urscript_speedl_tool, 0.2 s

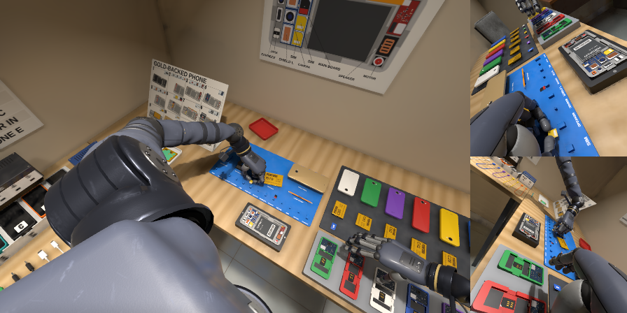R 361 626 128, -19 97 18, -70 -26 67, 96, tips 15 -12 123, 21 106 124, 4 106 125, -13 107 122, -28 104 102. L 70 710 443, -4 99 -12, -87 2 49, 1, tips 18 -34 107, 19 -56 108, 7 -43 71, -10 -41 63, -22 -40 56. Base. Head 51 51. Camera 716, 0 78 63, 100 0 0

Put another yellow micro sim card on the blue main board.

speedl(in_tool([0.000, 0.000, 0.000, 0.00, 0.00, 0.00]), a=5) # right
rq_move(0) # right
set_thumb([0.000, 0.000, 0.000]) # right
set_index([0.000, 0.000, 0.000]) # right
set_middle([0.000, 0.000, 0.000]) # right
set_ring([0.000, 0.000, 0.000]) # right
set_little([0.000, 0.000, 0.000]) # right
speedl(in_tool([0.001, 0.001, -0.019, 0.00, 0.00, 0.00]), a=5) # left
rq_move(255) # left
set_thumb([0.000, 0.000, 0.000]) # left
set_index([0.000, 0.000, 0.000]) # left
set_middle([0.000, 0.000, 0.000]) # left
set_ring([0.000, 0.000, 0.000]) # left
set_little([0.000, 0.000, 0.000]) # left
set_base([0.000, 0.000, 0.00])
set_head([0.00, 0.00])
